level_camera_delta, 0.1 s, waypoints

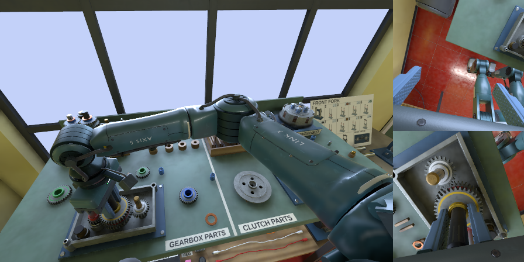R -212 409 219, 0 100 1, -4 1 -100, 29. L -445 220 60, 0 100 -1, 94 0 34, 110. Base. Head -20 38. Camera 490, 0 61 79, 100 0 0

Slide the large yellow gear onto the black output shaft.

R500500500500500499510 L501499501501500500500 B500500500 E503500
